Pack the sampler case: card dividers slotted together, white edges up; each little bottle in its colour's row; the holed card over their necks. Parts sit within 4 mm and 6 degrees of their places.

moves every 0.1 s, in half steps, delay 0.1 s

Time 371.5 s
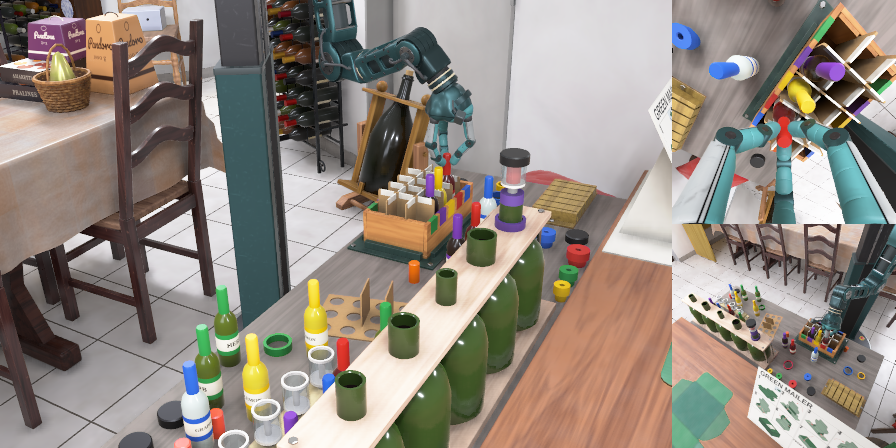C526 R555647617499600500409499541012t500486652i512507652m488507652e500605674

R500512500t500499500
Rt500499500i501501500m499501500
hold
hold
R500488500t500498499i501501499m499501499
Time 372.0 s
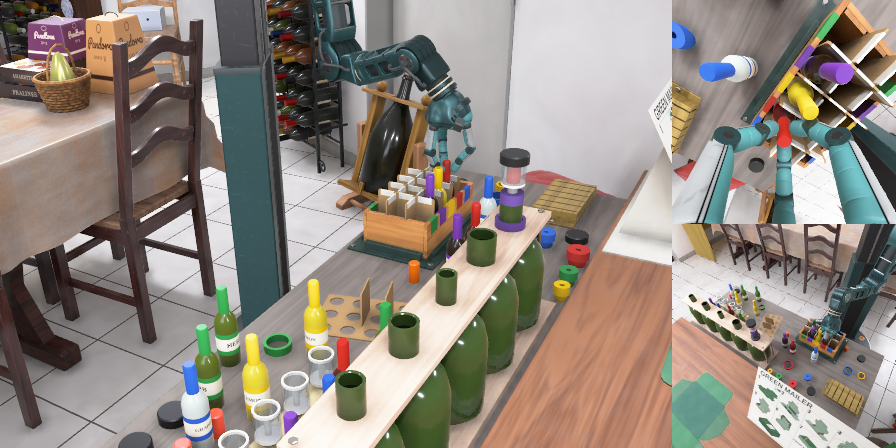C526 R555650617500600500409500541017t500484652i515508652m485508652e500605675

R500472500
R502454498t500494500i505503500m496503500
R506446496t500495501
R516448487m496502501
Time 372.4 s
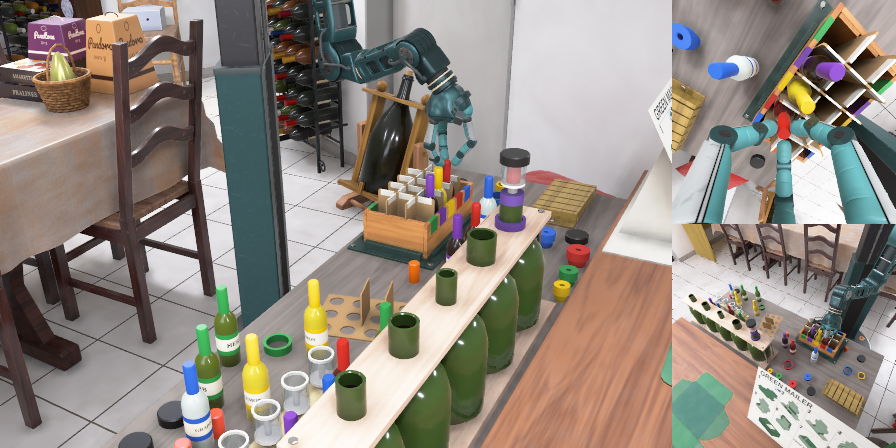C526 R555645617500600500409500541021t500481651i516509651m484509651e500605674

R527458477
R545472462
R558488452
R562500448t500499500
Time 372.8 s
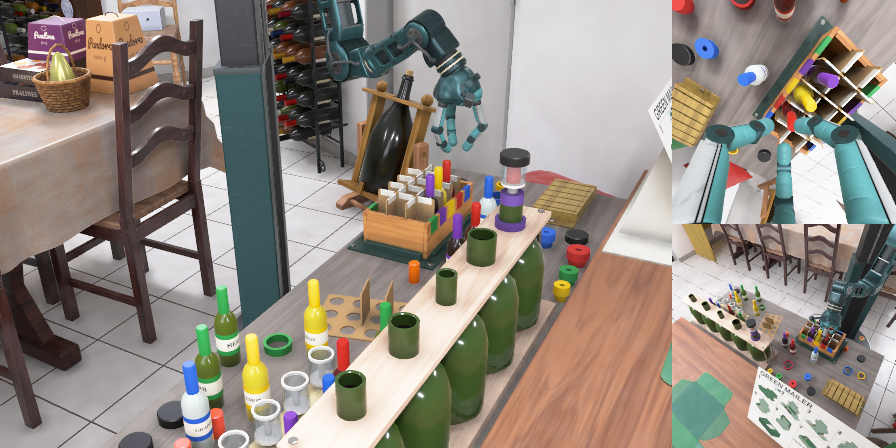C526 R562636611500600500409500541029t500478652i520511652m481511652e509602664

R560510450
R547522462
R531532475
R516534487
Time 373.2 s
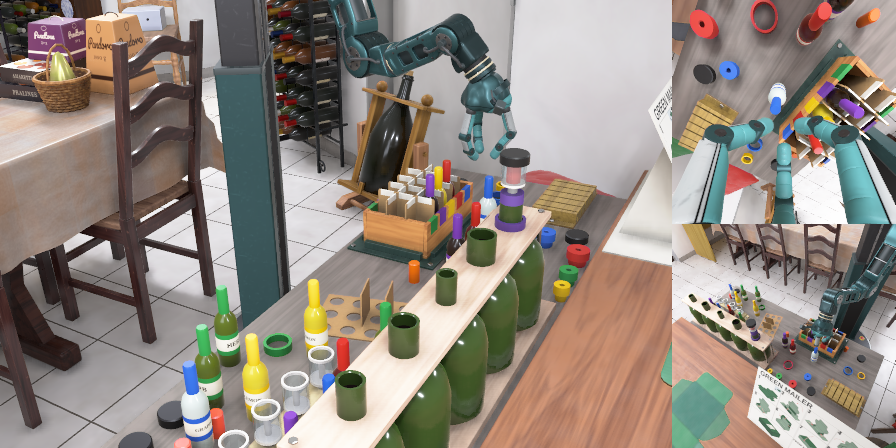C526 R572638602499600500409499541029t500477652i520511652m481511652e515599658

R508528494
R502518500
hold
hold
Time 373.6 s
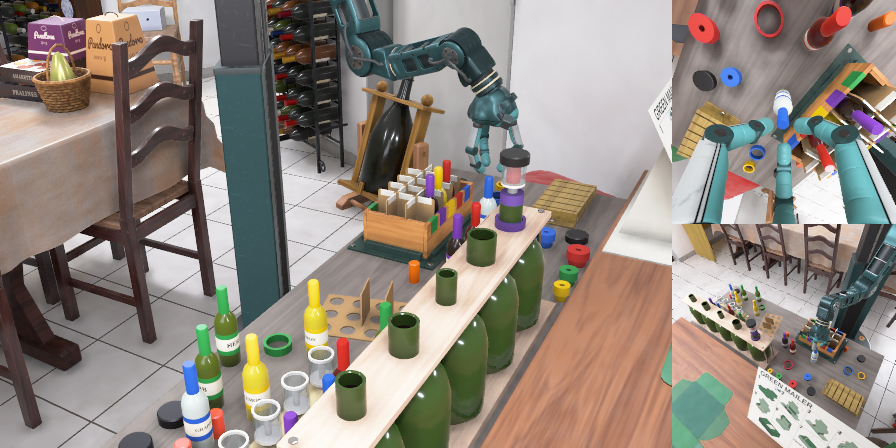C526 R574644600500600500409499541029t500477652i520511652m480511652e516598657

hold
R500512500
R502526500
R502534502
